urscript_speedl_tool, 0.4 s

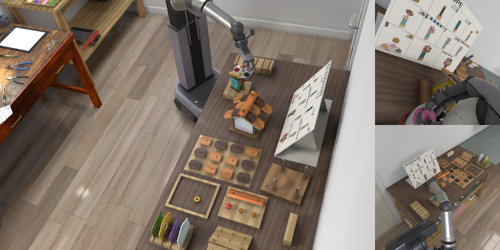R 131 1344 1445, 0 100 -1, 39 0 -92, 13, tips 13 26 104, 20 51 106, 6 52 106, -8 35 48. Base. Camera 1527, -10 77 63, 99 13 0

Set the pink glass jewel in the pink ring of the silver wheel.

speedl(in_tool([0.003, -0.003, 0.009, 0.00, 0.00, 0.00]), a=5)
rq_move(254)
set_thumb([0.000, 0.000, 0.000])
set_index([0.000, 0.000, 0.000])
set_middle([0.000, 0.000, 0.000])
set_ring([0.000, 0.000, 0.000])
set_base([0.000, 0.000, 0.000])
